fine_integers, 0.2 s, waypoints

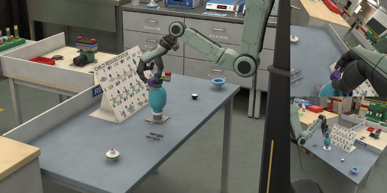R 475 236 235, 0 0 -100, 70 71 0, 32, tips 19 31 148, 31 82 150, 9 82 149, -14 49 79. Base. Camera -982 1617 994, 68 -62 -39, -68 -73 -2
47453,23606,23465,11860,29071,7,3210,1912,3067,14802,3051,8197,14973,854,8178,14931,-1363,4864,7905,0,0,0

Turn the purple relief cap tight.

47529,23543,23356,7434,30505,10,3271,1935,3092,14805,3048,8204,14971,840,8139,14925,-1362,4889,7921,11,0,-2
